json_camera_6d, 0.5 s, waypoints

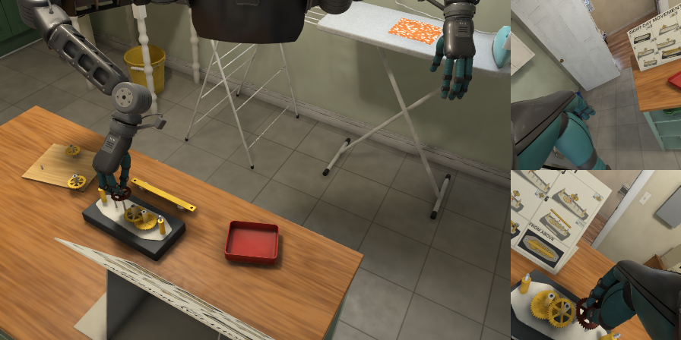R -335 41 1080, -3 74 68, -52 57 -64, 2, tips 15 38 124, 24 55 126, 6 55 125, -10 43 56. L 434 -211 1025, -3 73 68, 3 -68 73, 96, tips 15 12 123, 21 -106 124, 4 -106 125, -13 -107 122. Base. Camera 906, 3 -73 -68
{"right": {"position": [-0.335, 0.041, 1.080], "rotation": [0.856, 0.370, -0.362, -0.516, 0.568, -0.641], "gripper": 0.002, "thumb": [0.015, 0.038, 0.124], "index": [0.024, 0.055, 0.126], "middle": [0.006, 0.055, 0.125], "ring": [-0.010, 0.043, 0.056]}, "left": {"position": [0.434, -0.211, 1.025], "rotation": [-0.999, -0.046, 0.002, 0.033, -0.679, 0.733], "gripper": 0.096, "thumb": [0.015, 0.012, 0.123], "index": [0.021, -0.106, 0.124], "middle": [0.004, -0.106, 0.125], "ring": [-0.013, -0.107, 0.122]}, "base": [0.000, 0.000, 0.000]}

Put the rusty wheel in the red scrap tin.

{"right": {"position": [-0.301, 0.029, 1.060], "rotation": [0.881, 0.340, -0.329, -0.472, 0.586, -0.659], "gripper": 0.000, "thumb": [0.016, 0.046, 0.121], "index": [0.023, 0.050, 0.124], "middle": [0.006, 0.052, 0.123], "ring": [-0.010, 0.043, 0.056]}, "left": {"position": [0.434, -0.211, 1.026], "rotation": [-0.999, -0.046, 0.002, 0.033, -0.679, 0.733], "gripper": 0.096, "thumb": [0.015, 0.012, 0.123], "index": [0.021, -0.106, 0.124], "middle": [0.004, -0.106, 0.125], "ring": [-0.013, -0.107, 0.122]}, "base": [0.000, 0.000, 0.000]}
